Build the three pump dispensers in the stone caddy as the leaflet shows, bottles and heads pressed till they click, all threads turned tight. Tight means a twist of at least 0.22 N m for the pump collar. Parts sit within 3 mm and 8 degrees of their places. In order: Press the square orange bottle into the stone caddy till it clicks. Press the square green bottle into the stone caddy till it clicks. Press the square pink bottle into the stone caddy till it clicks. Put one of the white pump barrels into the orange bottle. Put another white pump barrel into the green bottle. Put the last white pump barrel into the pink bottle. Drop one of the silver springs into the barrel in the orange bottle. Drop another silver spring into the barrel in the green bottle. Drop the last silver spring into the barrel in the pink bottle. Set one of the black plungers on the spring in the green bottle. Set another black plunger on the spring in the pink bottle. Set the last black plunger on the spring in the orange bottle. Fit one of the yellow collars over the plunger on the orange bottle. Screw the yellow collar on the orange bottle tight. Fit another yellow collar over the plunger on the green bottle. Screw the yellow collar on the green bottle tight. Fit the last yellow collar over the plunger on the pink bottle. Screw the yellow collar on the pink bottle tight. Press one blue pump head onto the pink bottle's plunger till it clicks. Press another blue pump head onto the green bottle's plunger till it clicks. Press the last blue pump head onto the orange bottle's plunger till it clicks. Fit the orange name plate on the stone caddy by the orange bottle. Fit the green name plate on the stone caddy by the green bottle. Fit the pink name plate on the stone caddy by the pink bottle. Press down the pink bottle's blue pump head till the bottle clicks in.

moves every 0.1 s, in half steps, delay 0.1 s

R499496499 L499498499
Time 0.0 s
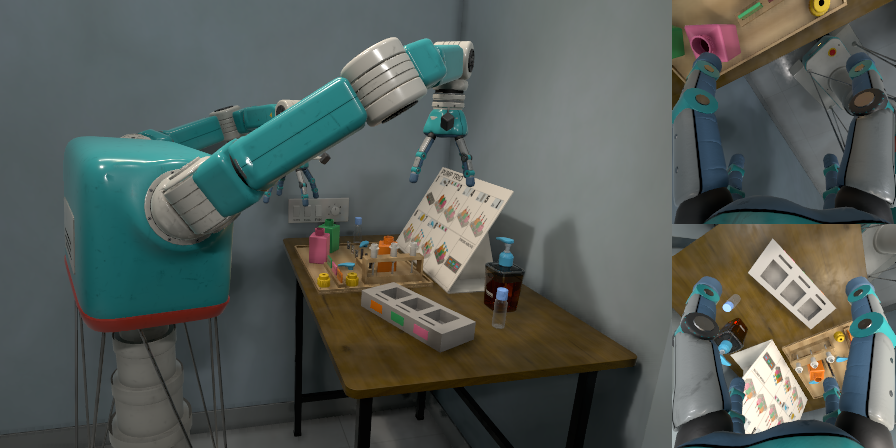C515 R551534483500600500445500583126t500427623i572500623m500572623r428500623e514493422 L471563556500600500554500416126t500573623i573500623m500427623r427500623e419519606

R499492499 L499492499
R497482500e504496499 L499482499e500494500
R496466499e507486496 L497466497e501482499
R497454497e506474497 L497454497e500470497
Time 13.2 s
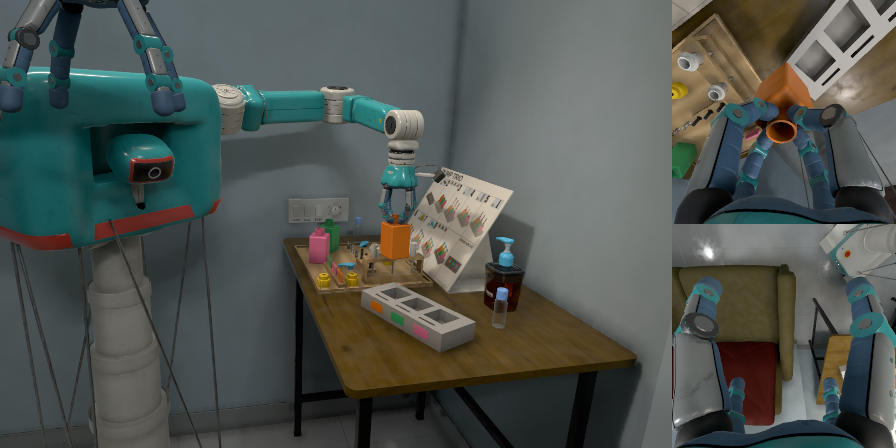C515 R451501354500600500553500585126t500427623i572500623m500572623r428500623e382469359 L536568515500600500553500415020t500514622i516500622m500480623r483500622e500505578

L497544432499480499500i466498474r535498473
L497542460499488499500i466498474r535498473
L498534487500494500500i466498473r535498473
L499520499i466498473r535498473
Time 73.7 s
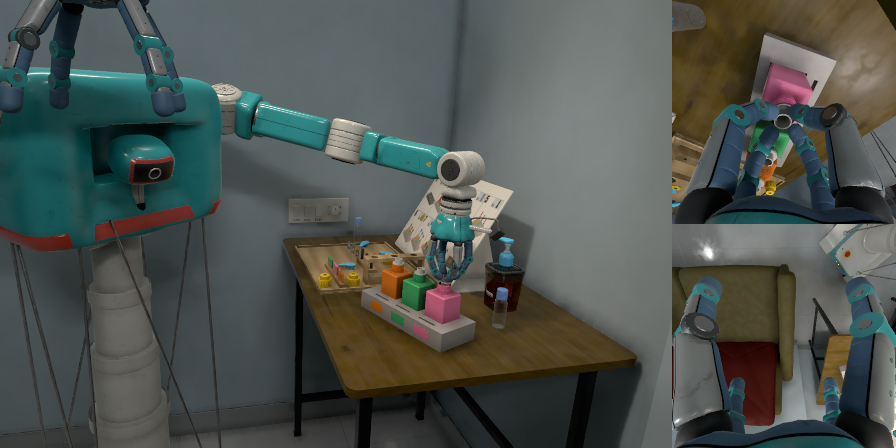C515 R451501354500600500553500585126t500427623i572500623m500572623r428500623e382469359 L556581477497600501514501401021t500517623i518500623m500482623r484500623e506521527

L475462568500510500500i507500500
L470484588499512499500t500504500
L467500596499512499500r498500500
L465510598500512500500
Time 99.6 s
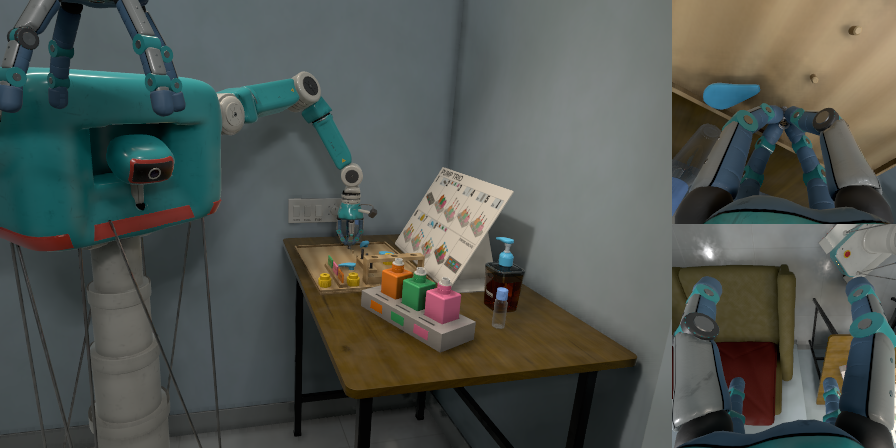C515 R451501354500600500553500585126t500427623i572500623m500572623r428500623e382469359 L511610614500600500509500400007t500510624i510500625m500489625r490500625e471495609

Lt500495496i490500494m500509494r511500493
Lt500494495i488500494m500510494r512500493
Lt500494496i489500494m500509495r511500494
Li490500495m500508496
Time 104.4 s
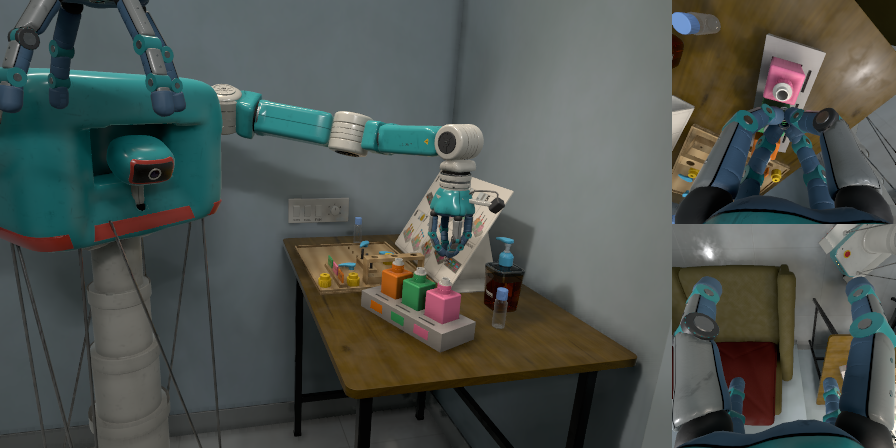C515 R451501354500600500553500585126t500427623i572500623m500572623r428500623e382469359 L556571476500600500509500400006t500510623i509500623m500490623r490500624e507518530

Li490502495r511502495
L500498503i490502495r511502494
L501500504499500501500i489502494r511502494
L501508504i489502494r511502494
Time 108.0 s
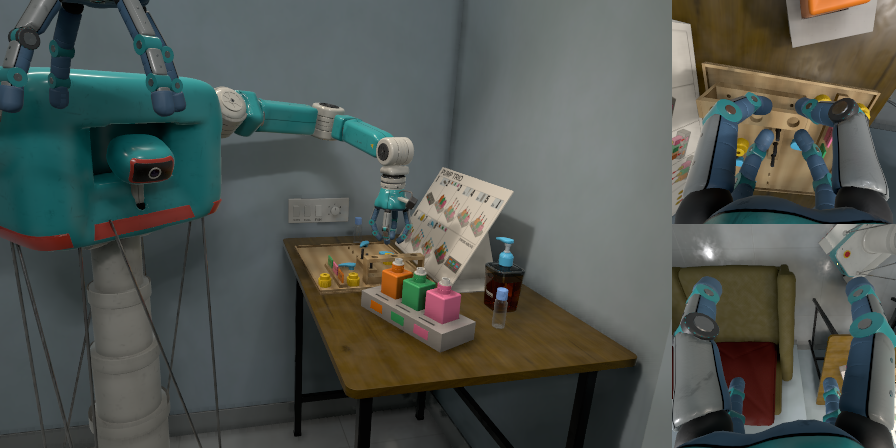C515 R451501354500600500552500585126t500427623i572500623m500572623r428500623e382469359 L532583541501600500461500408033t500523623i524500624m500477624r477500623e488511596

L463518592500520500500
L467526585500518500500
L475532565500516500500
L485532538501510501500
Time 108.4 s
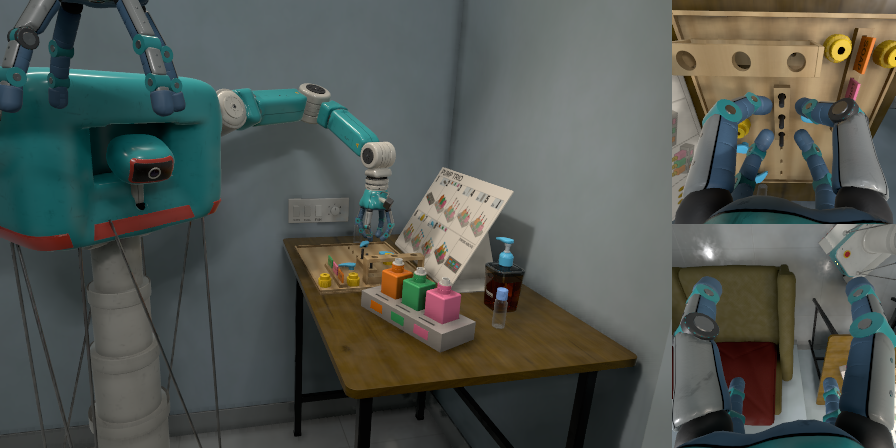C515 R451501354500600500553500585126t500427623i572500623m500572623r428500623e382469359 L525589558501600500448500415033t500523623i524500624m500477624r477500623e479501604

L493524518
L499512507500500500500
hold
hold
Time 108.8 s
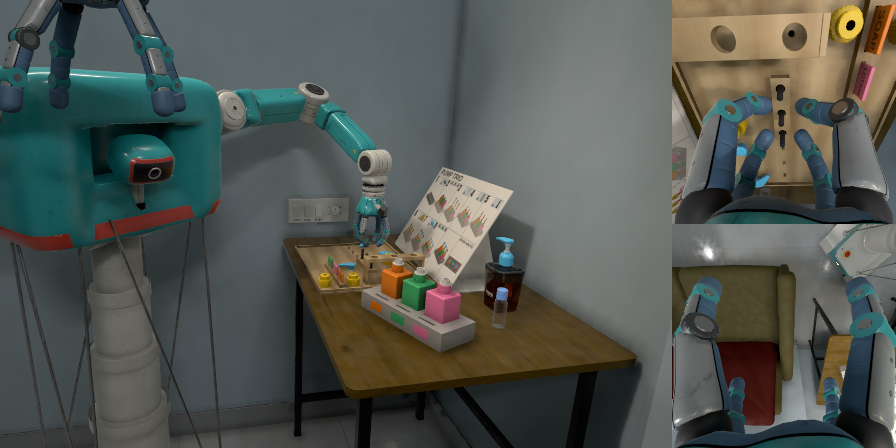C515 R451501354500600500553500585126t500427623i572500623m500572623r428500623e382469359 L524593561500600500447500415033t500523623i524500624m500477624r477500623e479502605

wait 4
L499498499
hold
hold
hold
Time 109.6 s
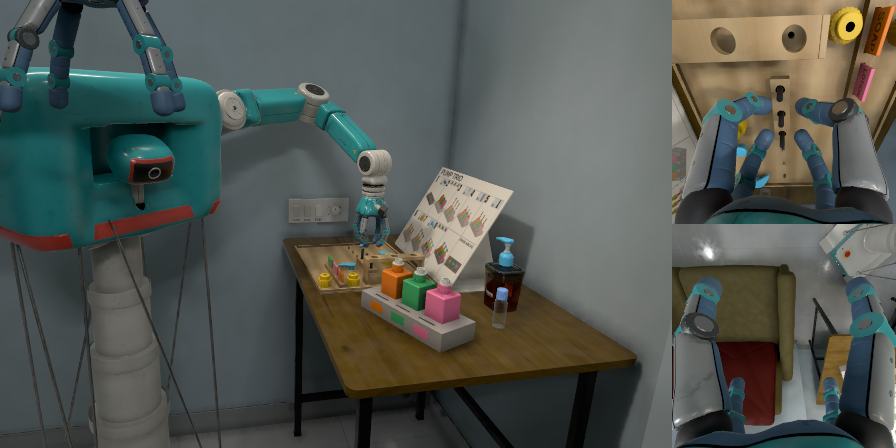C515 R451501354500600500553500585126t500427623i572500623m500572623r428500623e382469359 L524593561500600500447500415033t500523623i524500624m500477624r477500623e479503604

L504514501t500495500i494500500m500506500r505500500
L507532501
L507544501t500495500i494500500m500506500r505500500
L504546501t500495500i493500499m500506499r506500500
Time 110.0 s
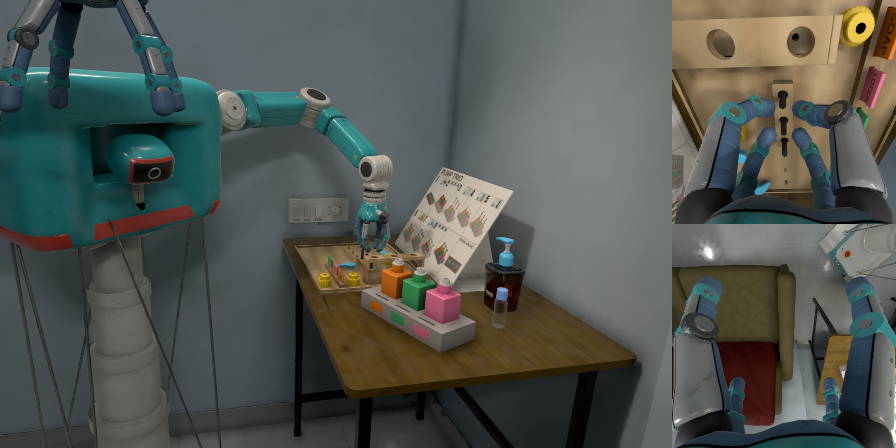C515 R451501354500600500553500585126t500427623i572500623m500572623r428500623e382469359 L525600561500600500447500415023t500518623i519500624m500482624r481500623e480508604

L500536500t500495500i493500500m500506500r506500500
L499526501t500495500i494500500m500506500r506500500
L499512501t500495500i494500500m500505500r506500500
Lt500495500i493500499m500506499r506500499
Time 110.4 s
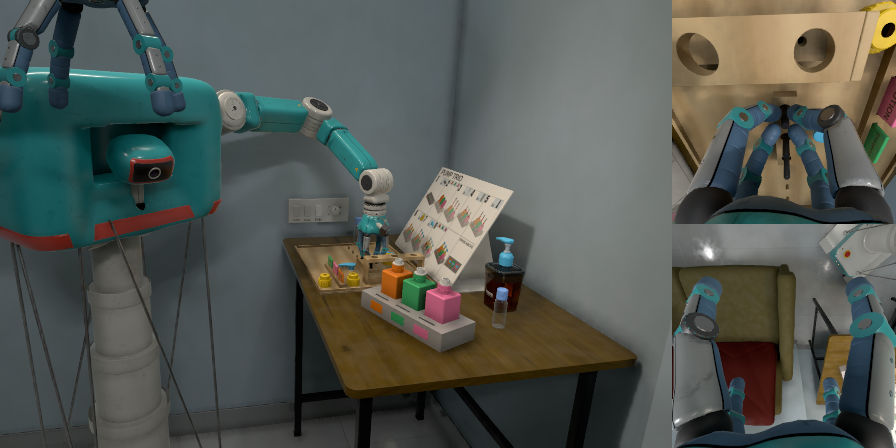C515 R451501354500600500553500585126t500427623i572500623m500572623r428500623e382469359 L525606561500600500447500415011t500512623i512500624m500488624r487500624e481513603

Lt500495500i493500499m500506499r506500499
Lt500495500i494500500m500506500r506500500
Lt500498498i496500497m500503498r504500498
L499498501t500495496i491500494m500508494r509500494
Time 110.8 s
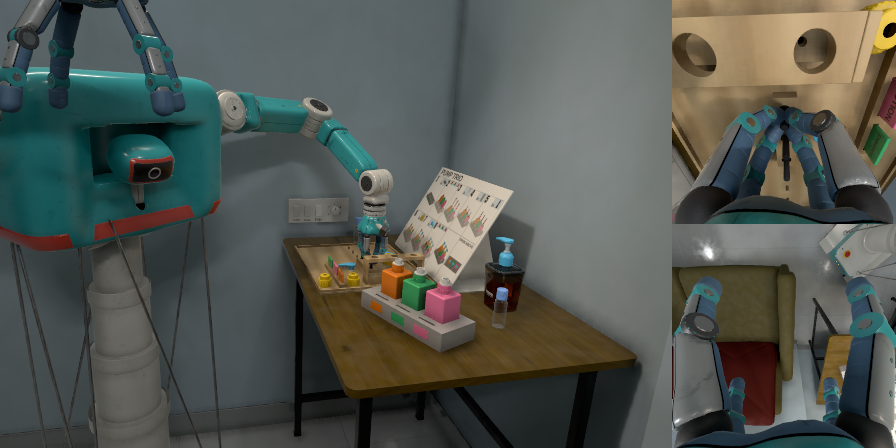C515 R451501354500600500553500585126t500427623i572500623m500572623r428500623e382469359 L525606561500600500447500415005t500509624i508500625m500491624r490500625e481513603

Lt500491494i486500491m500513491r513500491
Lr513500492
hold
Li487500492
hold
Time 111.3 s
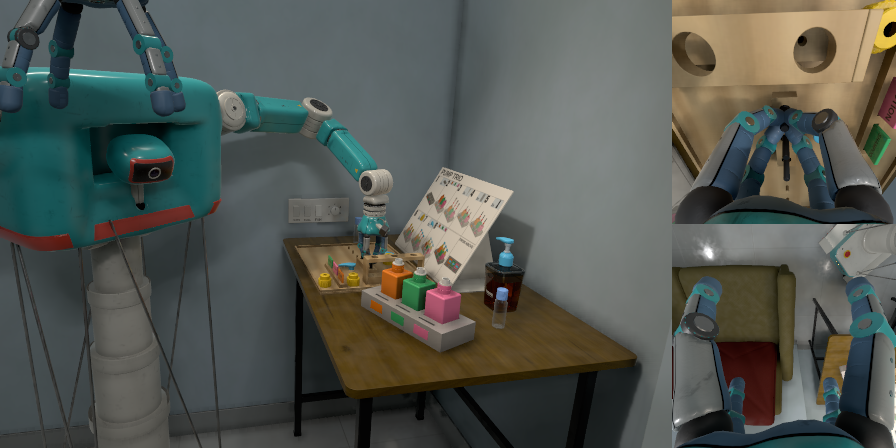C515 R451501354500600500553500585126t500427623i572500623m500572623r428500623e382469359 L525606561500600500447500415003t500508623i507500623m500492622r491500623e481513603

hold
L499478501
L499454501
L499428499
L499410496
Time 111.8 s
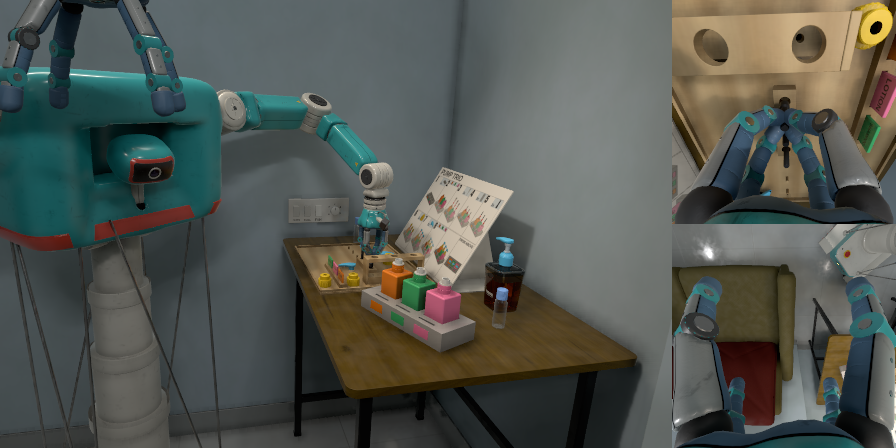C515 R451501354500600500553500585126t500427623i572500623m500572623r428500623e382469359 L525597561500600500447500415003t500508623i507500623m500492622r491500623e480506604

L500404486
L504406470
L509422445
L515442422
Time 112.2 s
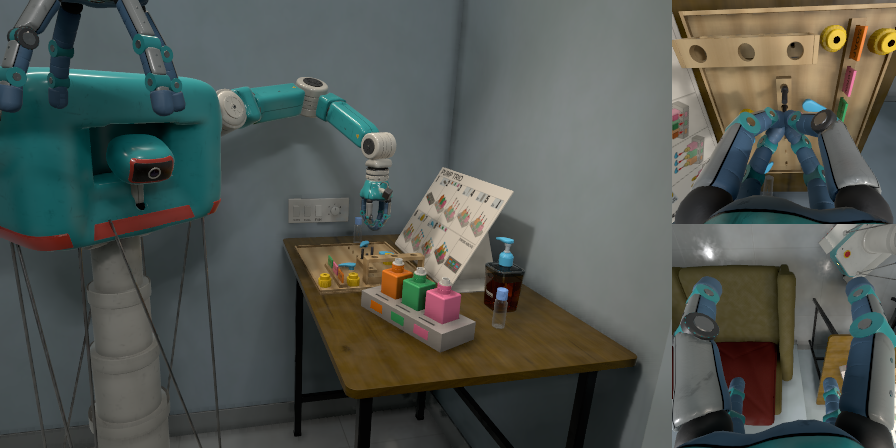C515 R451501354500600500553500585126t500427623i572500623m500572623r428500623e382469359 L527578554501600500447501415000t500507622i505500622m500494621r493500622e480499603

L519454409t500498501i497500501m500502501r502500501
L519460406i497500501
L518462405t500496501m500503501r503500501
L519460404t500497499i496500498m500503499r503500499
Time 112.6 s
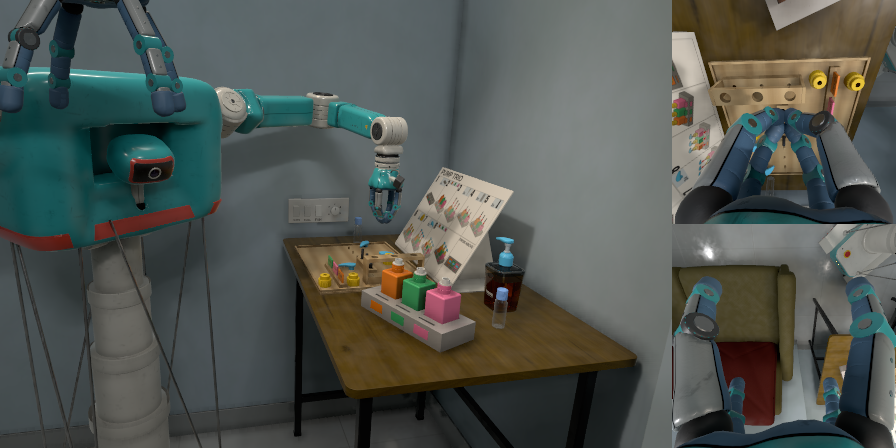C515 R451501354500600500553500585126t500427623i572500623m500572623r428500623e382469359 L531569533500600500447501415002t500508625i507500625m500492624r492500624e490509593

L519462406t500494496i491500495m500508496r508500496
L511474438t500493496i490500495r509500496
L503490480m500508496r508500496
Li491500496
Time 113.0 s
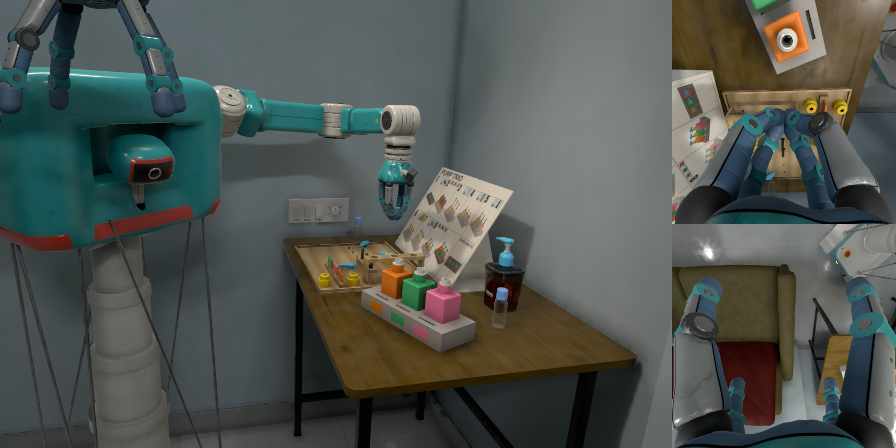C515 R451501354500600500553500585126t500427623i572500623m500572623r428500623e382469359 L534564519501600501447501415001t500507624i506500624m500493624r493500624e498513582

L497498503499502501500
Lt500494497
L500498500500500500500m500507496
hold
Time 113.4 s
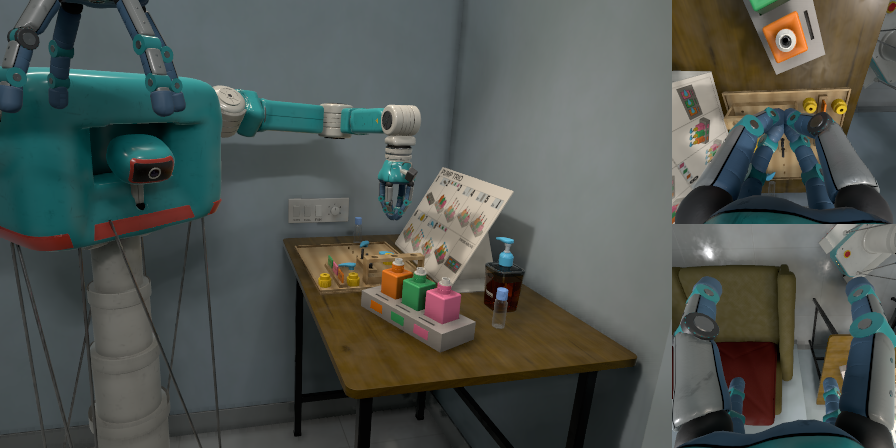C515 R451501354500600500553500585126t500427623i572500623m500572623r428500623e382469359 L534564519500600500446500416001t500507624i506500625m500493624r493500624e498513582

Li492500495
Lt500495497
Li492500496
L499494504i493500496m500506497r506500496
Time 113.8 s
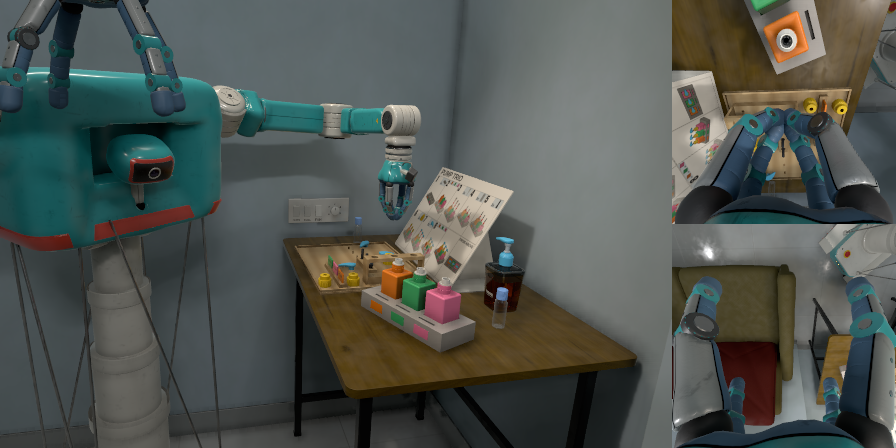C515 R451501354500600500553500585126t500427623i572500623m500572623r428500623e382469359 L534564520500600500447500415001t500507624i506500624m500493624r493500624e498513582

L494486517500498500500t500501498i500500498m500500498r500500498
L489484534500496500500t500511499i511500499m500490499r490500499
L484504560500494500500t500516499i517500499m500484499r484500499
L479528581500490500500t500514500i516500500m500485500r485500500
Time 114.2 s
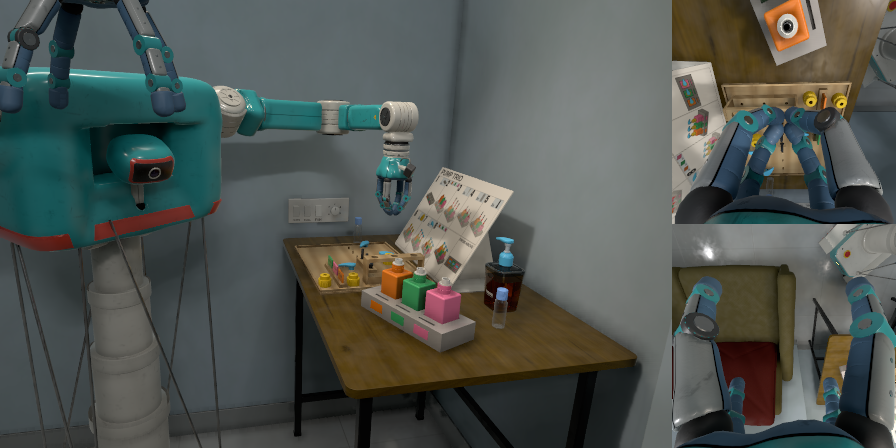C515 R451501354500600500553500585126t500427623i572500623m500572623r428500623e382469359 L532563527500600500449500414017t500516623i514500623m500486622r486500622e494510589

L480542589500488500500r490500501
L478546591500488500500
L480546589500488500500i502500500m500499500
L481548591499488499500
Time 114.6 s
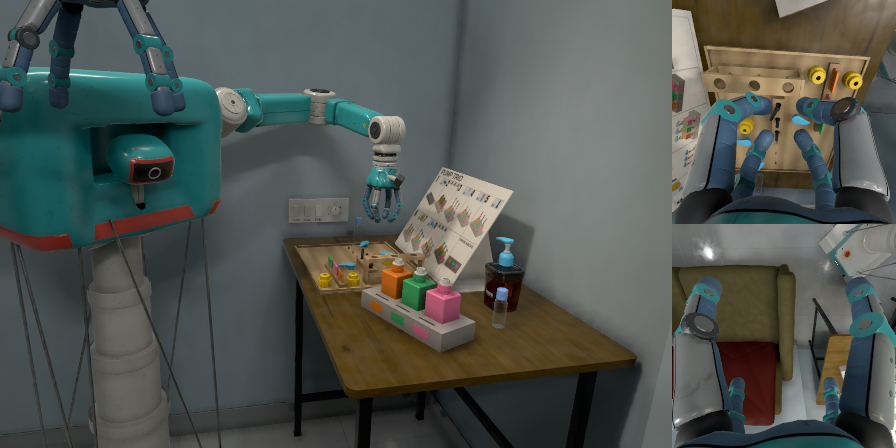C515 R451501354500600500553500585126t500427623i572500623m500572623r428500623e382469359 L528574547500600500457500410035t500524623i524500623m500476623r477500623e482502601

L480550589499490499500t500499500i499500500
L480552586500490500500
L482556575500488500500
L486558560500490500500
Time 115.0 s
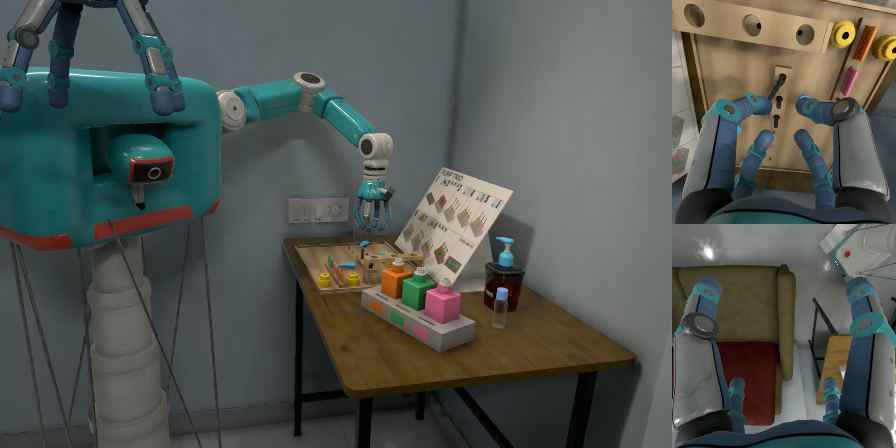C515 R451501354500600500553500585126t500427623i572500623m500572623r428500623e382469359 L523586565500600500465500406034t500523623i523500623m500476623r476500623e475494606

L492552537501494499500
L496538518501496499500
L499518504
hold
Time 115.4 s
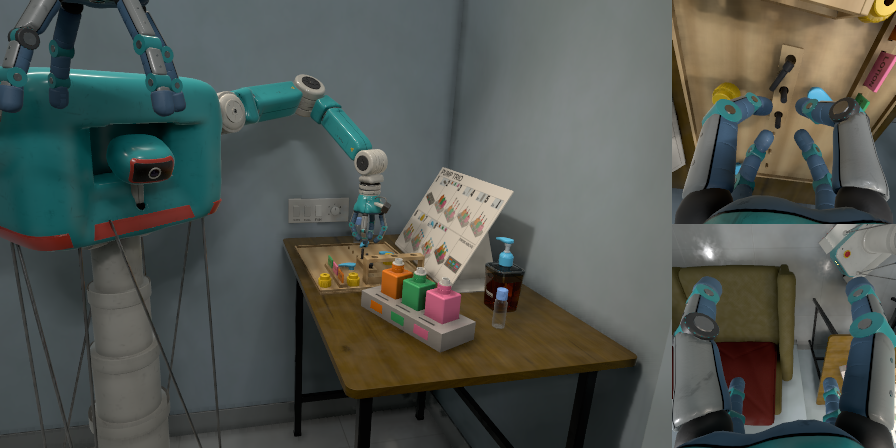C515 R451501354500600500553500585126t500427623i572500623m500572623r428500623e382469359 L522595571500600500468500405033t500523623i523500623m500476623r476500623e475498606

L499498501
hold
L499500501t500495500i495500500m500504500r506500500
L500514500
L500528500t500495500i495500500m500504500r506500500
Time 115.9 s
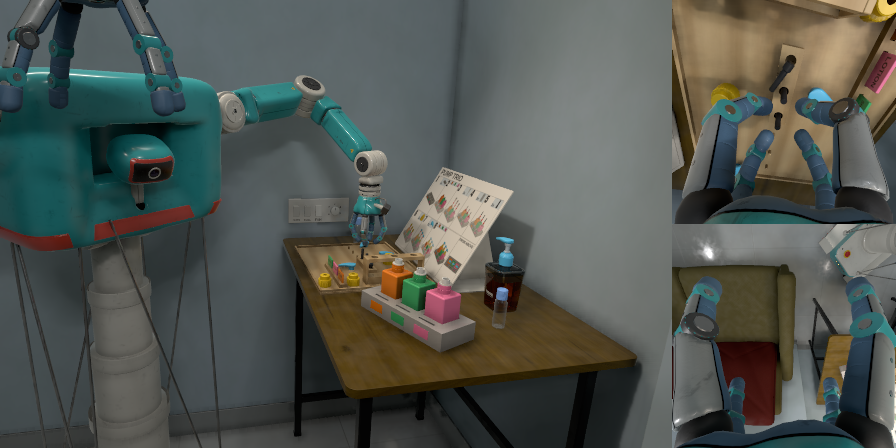C515 R451501354500600500553500585126t500427623i572500623m500572623r428500623e382469359 L522595571501600500468500405029t500521623i521500623m500478623r479500624e476499606

L500538500t500495500i495500499m500504500r506500499
L501540501t500495500i495500500m500504500r506500500
L500532500t500495500i495500500m500504500r506500500
L499520501500500500500t500495500i495500500m500504500r505500500
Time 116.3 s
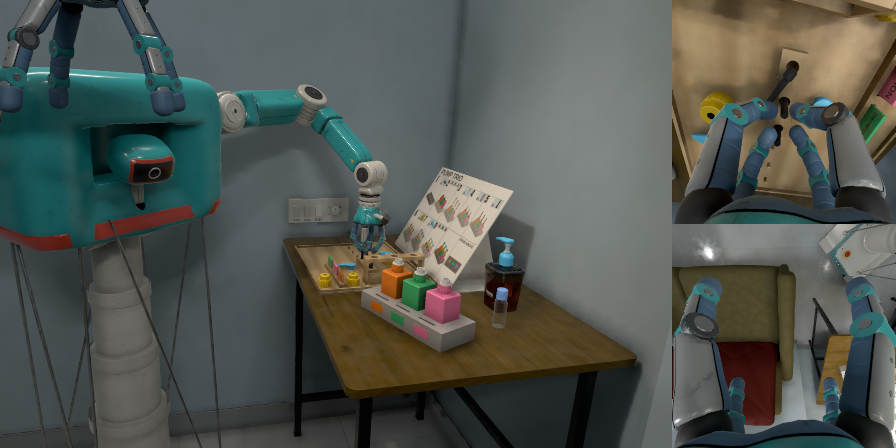C515 R451501354500600500553500585126t500427623i572500623m500572623r428500623e382469359 L523604571500600500468500405019t500515623i516500623m500482623r485500623e477507606

Lt500495500i495500500m500504500r506500500
L499500501t500495500i495500500m500504500r506500500
Lt500495500i495500500m500505500r506500500
Lt500495500i494500500m500505500r506500499
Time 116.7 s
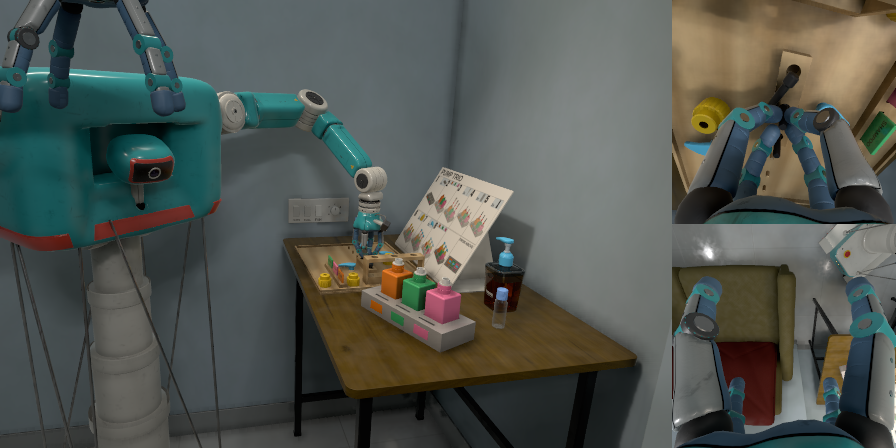C515 R451501354500600500553500585126t500427623i572500623m500572623r428500623e382469359 L522606571500600500468500405009t500509623i511500624m500487623r491500624e477508606

Lt500500499i499500499m500505500r501500499
Lt500498499i496500498m500502499r505500498
Lt500495497i491500495m500506496r510500495
Lt500491496i486500493m500510494r515500492
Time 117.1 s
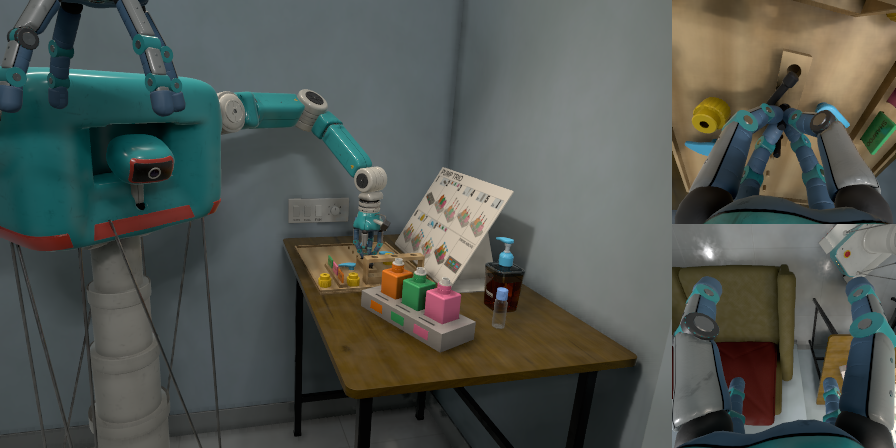C515 R451501354500600500553500585126t500427623i572500623m500572623r428500623e382469359 L522606571500600500468500405005t500508623i510500624m500489624r492500624e477508606

Lt500490495i484500491m500513493r516500491
Lt500491495
Lr516500491
Lm500512493
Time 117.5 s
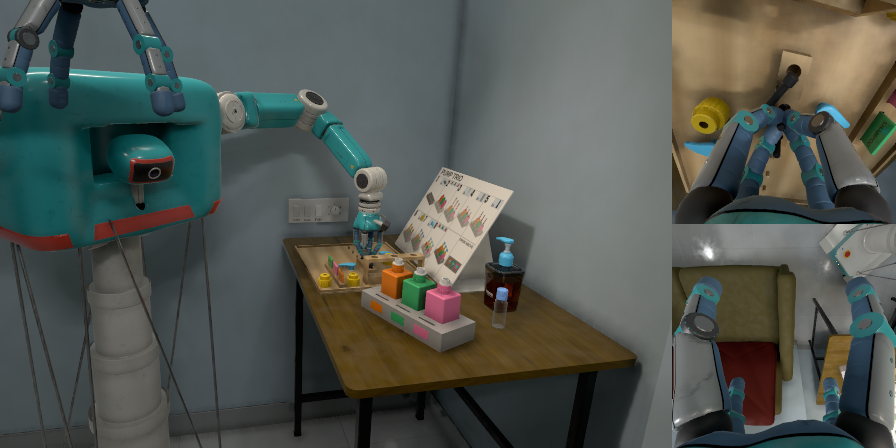C515 R451501354500600500553500585126t500427623i572500623m500572623r428500623e382469359 L522606571500600500468500405003t500506623i509500624m500490623r493500624e477508606

L500492500
L500476500
L499456499
L499432496
L501416487
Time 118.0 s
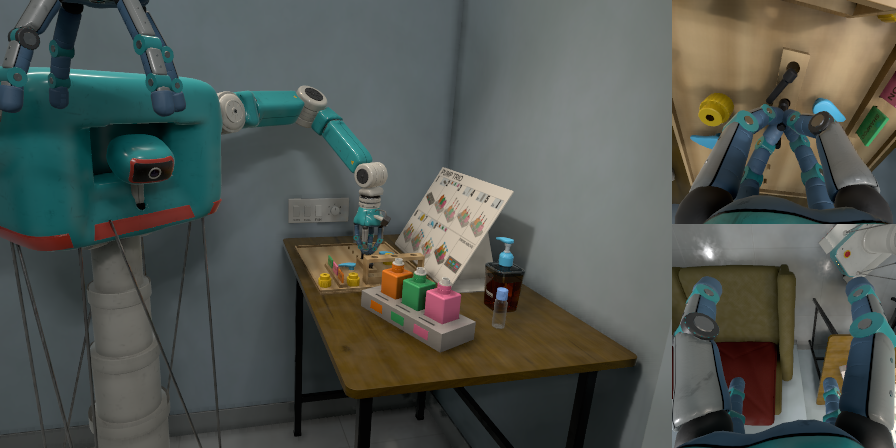C515 R451501354500600500553500585126t500427623i572500623m500572623r428500623e382469359 L522599571500600500468500405003t500506623i509500624m500490623r493500624e476500606

L510420462
L518434436
L523450419
L525458412
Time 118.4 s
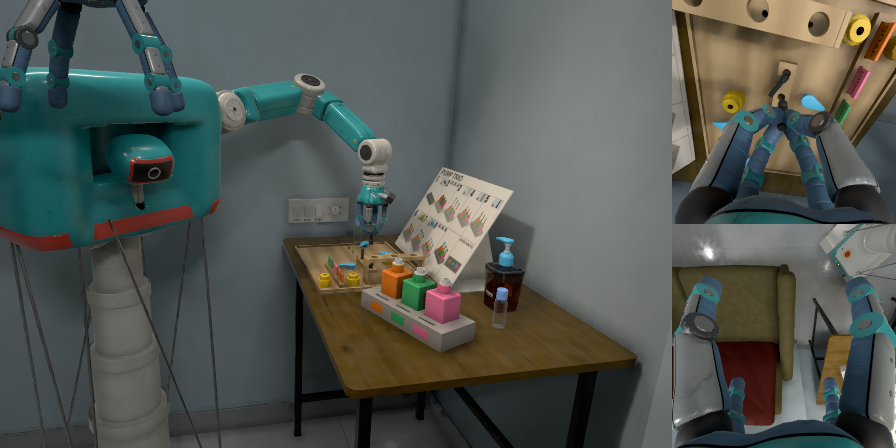C515 R451501354500600500553500585126t500427623i572500623m500572623r428500623e382469359 L526584560500600500468501405003t500506623i509500624m500490623r493500624e478499604

L526462408
L526466411
L526466408499500501500
L525464409
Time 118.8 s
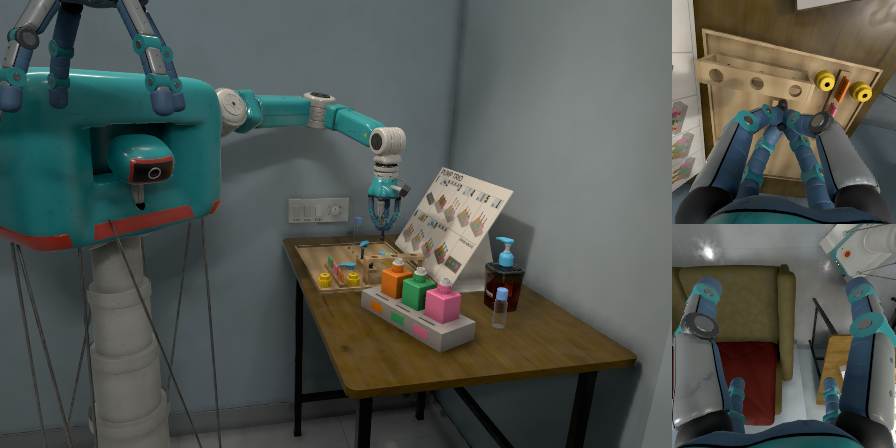C515 R451501354500600500553500585126t500427623i572500623m500572623r428500623e382469359 L532576540500600500468500405003t500506623i509500624m500490623r493500624e489511595

L525464409
L526464408
L526466408
L526466411
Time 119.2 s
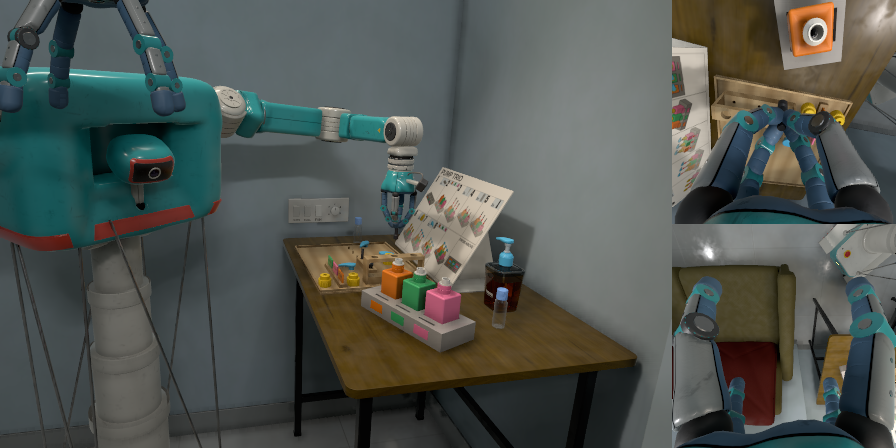C515 R451501354500600500553500585126t500427623i572500623m500572623r428500623e382469359 L538568519500600500468500405003t500506623i509500624m500490623r493500624e500517578

L526466411
L525470409
L523486416
L521504428
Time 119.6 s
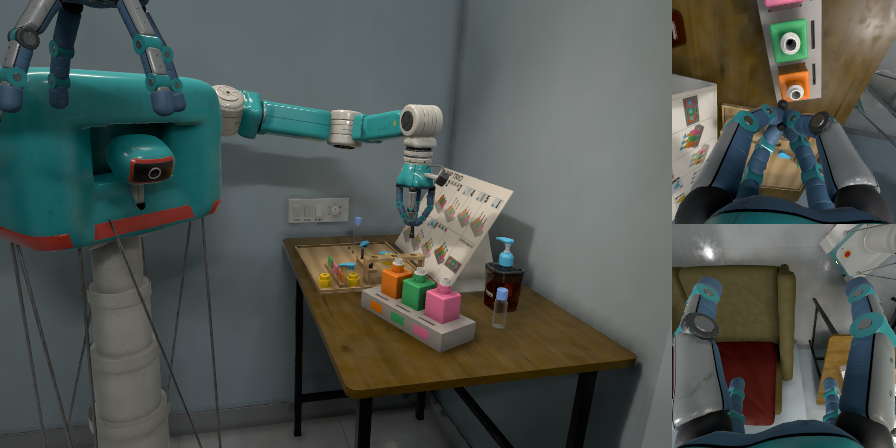C515 R451501354500600500553500585126t500427623i572500623m500572623r428500623e382469359 L544562499500600500468500405003t500506623i509500624m500490623r493500624e506518558

L512520456
L504526484i485501492r516501490
L500516500
hold
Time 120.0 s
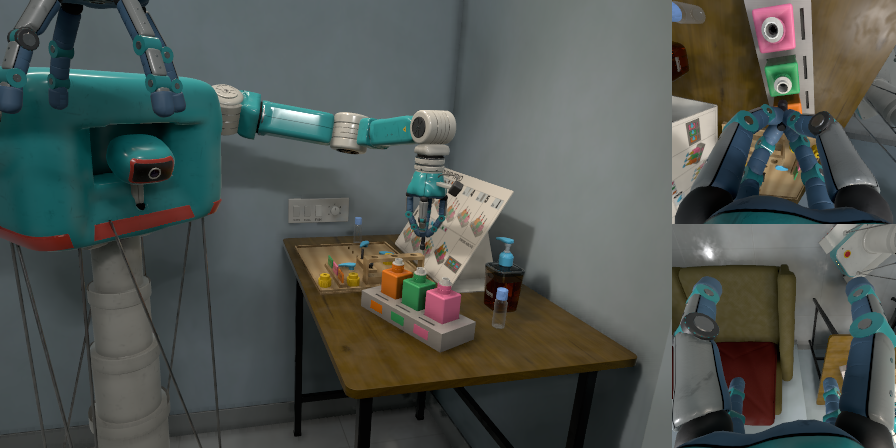C515 R451501354500600500553500585126t500427623i572500623m500572623r428500623e382469359 L546567491500600500468500405003t500506623i509500624m500490623r493500624e507520552

hold
L499498501
hold
Li485501491m500511494r516501490
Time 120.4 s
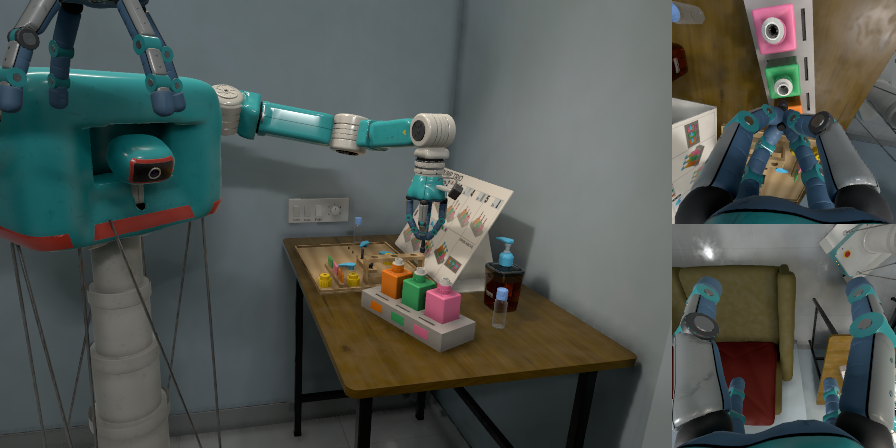C515 R451501354500600500553500585126t500427623i572500623m500572623r428500623e382469359 L546567491500600500468500405003t500506623i509500624m500490623r493500624e507520552

L497496503
hold
L497498503
hold
Li485501492r516501490
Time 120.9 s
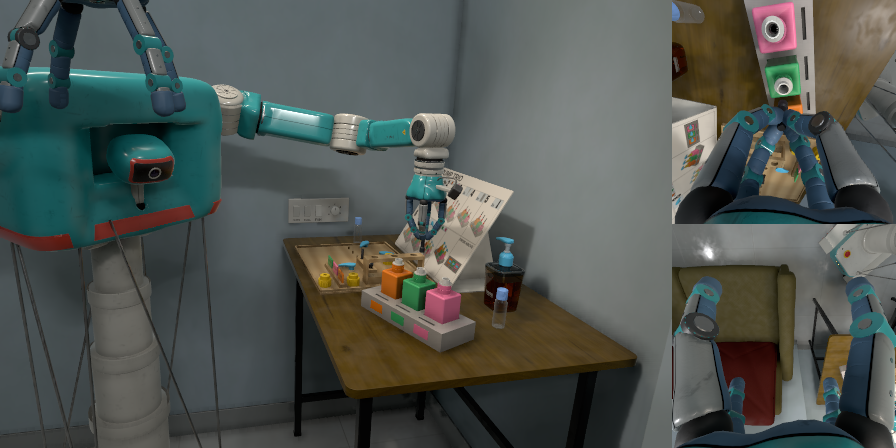C515 R451501354500600500553500585126t500427623i572500623m500572623r428500623e382469359 L546567491500600500468500405003t500506623i509500624m500490623r493500624e507520552

Li485501491r516501490
L499498499501500499500i485501491r516501490
L499500496503500497500i485501491r516501490
L499508496503500497500i485501491r516501490
L499520499i485501491r516501490
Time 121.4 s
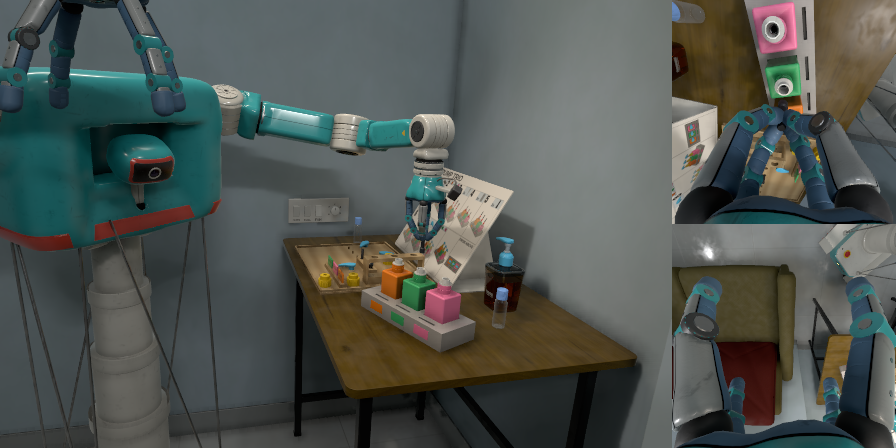C515 R451501354500600500553500585126t500427623i572500623m500572623r428500623e382469359 L546568490501600501468502405003t500506623i509500624m500490623r493500624e507520551

L499528501501500499500i485502491r516501490
L499528501i485502491r516502490
L497526500i485502491r516502490
L499524501i485502491r516502490
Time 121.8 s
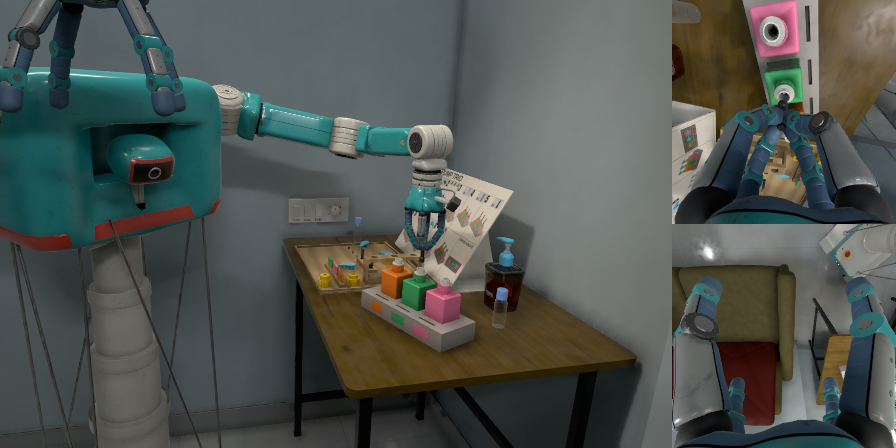C515 R451501354500600500553500585126t500427623i572500623m500572623r428500623e382469359 L546574490502600502468503405003t500506623i509500624m500490623r493500624e507523551

L499520501i485502491r516502490
L499518501i485502491r516502490
L497512503i485502491r516502490
L497504503i485502491r516502490
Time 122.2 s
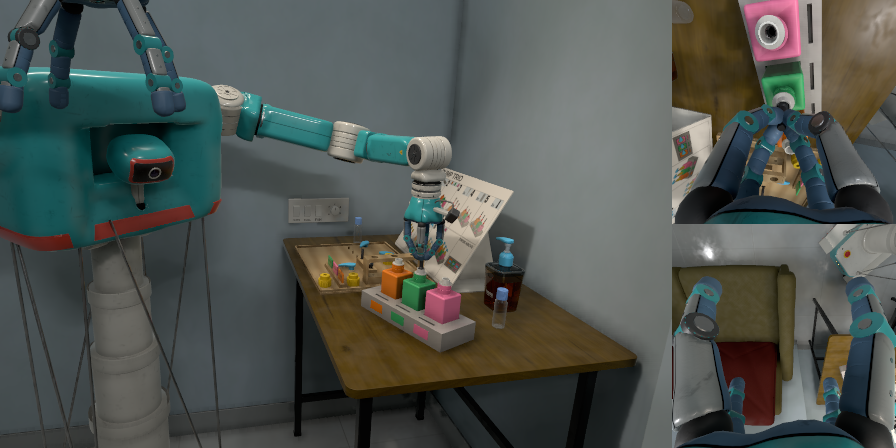C515 R451501354500600500553500585126t500427623i572500623m500572623r428500623e382469359 L546579491502600502468503405003t500506623i509500624m500490623r493500624e506525551

Li485502491r516502490
Li485502491r516502490
Li485502491r516502490
Li485502491r516502490
Lt500493496i489501494m500508496r512501493
L499498499t500498499i497500498m500502499r504500498
Lt500501500i501500500m500499500r499500500
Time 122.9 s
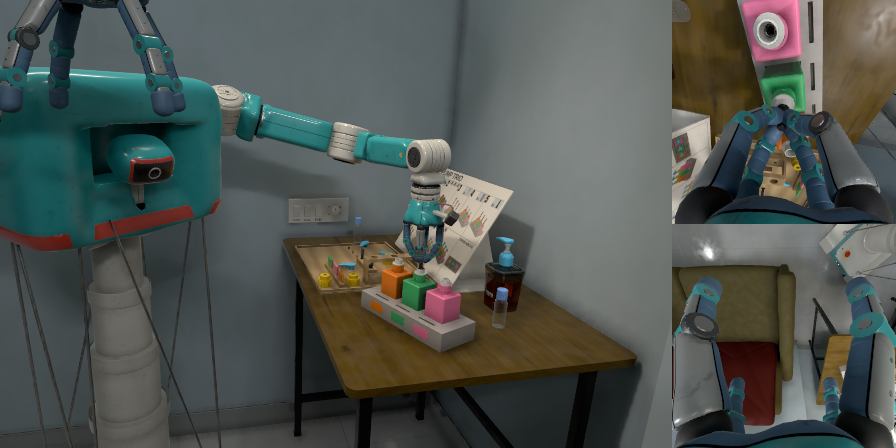C515 R451501354500600500553500585126t500427623i572500623m500572623r428500623e382469359 L546580491502600502468503405004t500507623i509500624m500489623r493500624e506526551

L499496501t500502500i502500500m500498500r498500500
L499490501t500503500i503500500m500497500r497500500
L499470501t500505500i504500500m500496500r495500500
L496452510t500513500i511500499m500487500r487500499
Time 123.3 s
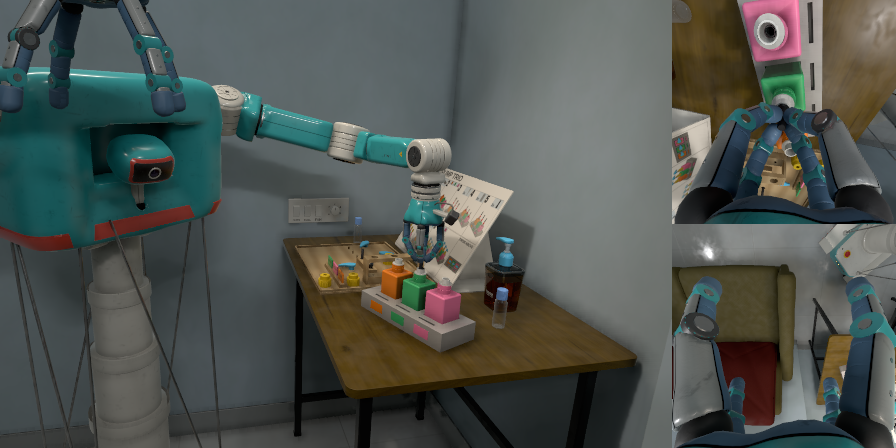C515 R451501354500600500553500585126t500427623i572500623m500572623r428500623e382469359 L546577491502600502468503405011t500510623i512500624m500486623r489500624e506524551

L486452543t500513500i511500499m500489500r487500499
L477464575m500493500
L471488595
L468512601500500503500r498500500
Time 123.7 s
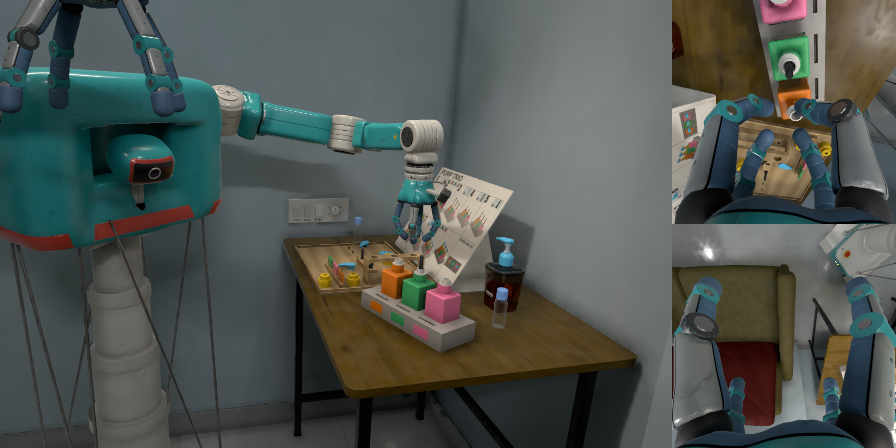C515 R451501354500600500553500585126t500427623i572500623m500572623r428500623e382469359 L542571505502600502468503405033t500523623i522500623m500477623r477500623e504520566

L468520604
L470522605499500501500
L470522605
L468522604
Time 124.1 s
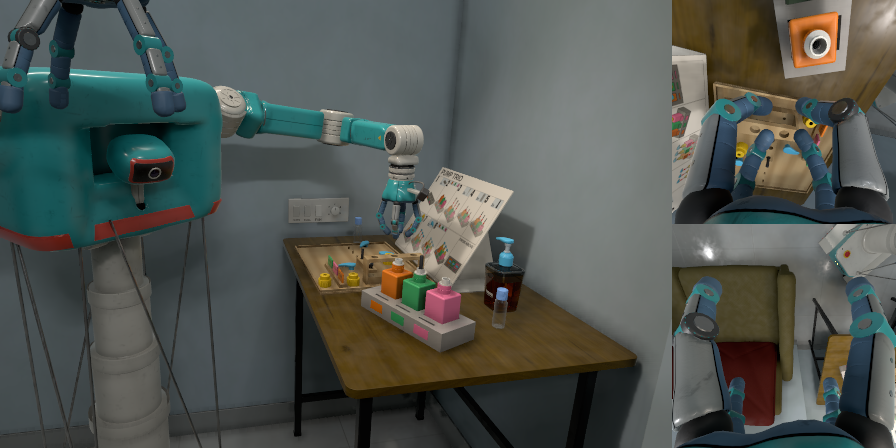C515 R451501354500600500553500585126t500427623i572500623m500572623r428500623e382469359 L535576528501600501468502405033t500523624i523500623m500477623r477500623e494516587

L468522604
L470522602
L471520601499500501500
L471522603
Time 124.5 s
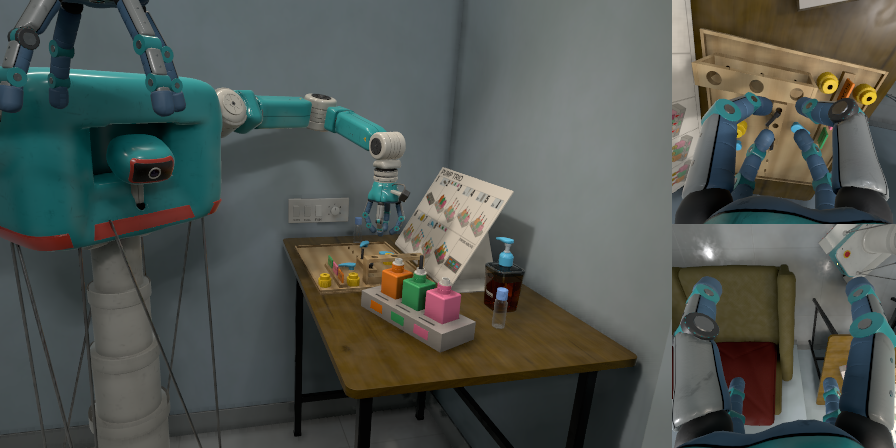C515 R451501354500600500553500585126t500427623i572500623m500572623r428500623e382469359 L529582550501600501468501405033t500523624i523500623m500477623r477500623e482505602

L471522603
L470524602
L473530594
L477534584
